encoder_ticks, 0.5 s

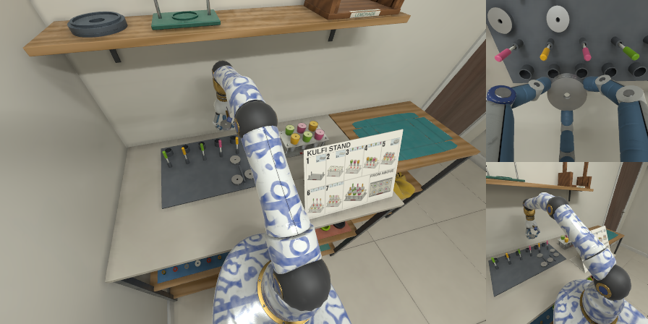R joints -5 53 -1 50 0 69 -56, 710 45 197, 15 0 -99, 49 87 7, 47, tips 0 -32 147, 28 16 146, -27 16 146. Torso joints 594. Base. Head -14 50. Camera 15 134 764, 62 -15 -77, -23 -97 0
1995,2645,2034,2617,2050,2830,1405,47,0,-32,147,28,16,146,-27,16,146,594,0,0,2048,1894,2620

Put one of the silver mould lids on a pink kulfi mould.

1996,2643,2035,2619,2051,2829,1404,33,0,-22,144,17,11,143,-17,9,143,594,0,-101,2047,1894,2620
